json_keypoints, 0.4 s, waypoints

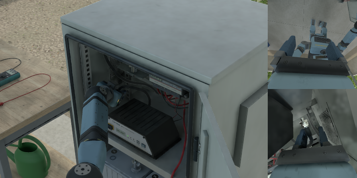R 914 44 96, 86 28 -43, -16 94 30, 36. L 453 238 569, 0 0 -100, 0 -100 0, 94. Camera -56 -971 1020, 61 58 -55, 68 -73 -3
{"right": {"points": [811.8, 9.5, 148.3, 919.0, 17.0, 88.0, 909.8, 70.2, 104.7]}, "left": {"points": [452.7, 237.6, 688.8, 452.7, 180.6, 568.8, 452.7, 294.6, 568.7]}}

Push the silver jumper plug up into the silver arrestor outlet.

{"right": {"points": [804.5, 8.3, 147.1, 913.8, 19.6, 92.7, 904.5, 66.7, 107.0]}}
